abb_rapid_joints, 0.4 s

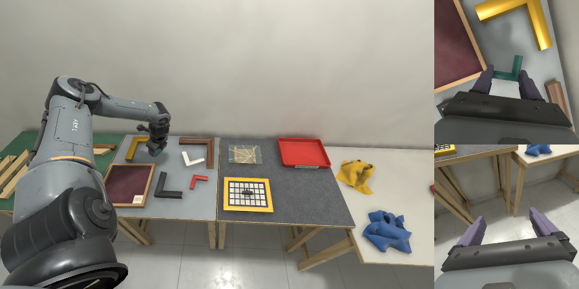R joints 0 66 -60 112 15 -5 -146, 382 -226 40, 68 52 -52, 67 -73 14, 94. L joints 18 95 -61 83 -56 -10 25, 195 755 90, -20 32 -93, 85 53 0, 55. Torso joints 543. Base. Head 63 49. Camera 196 70 823, 30 59 -75, 89 -45 0
T_ROB_R: MoveAbsJ [-0.5,66.2,-60.2,111.6,14.8,-5.2,-146.2], vmax, fine, tool0;
T_ROB_R: g_MoveTo 94.0;
T_ROB_L: MoveAbsJ [17.6,95.4,-61.5,82.6,-56.1,-10.2,25.0], vmax, fine, tool0;
T_ROB_L: g_MoveTo 54.8;
Set_torso [542.5];
Set_base [0.0,0.0,0.0];
Set_head [62.9,48.7];

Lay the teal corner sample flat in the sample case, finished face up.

T_ROB_L: MoveAbsJ [18.8,93.5,-60.6,80.9,-67.0,-4.3,52.8], vmax, fine, tool0;
T_ROB_L: g_MoveTo 45.0;
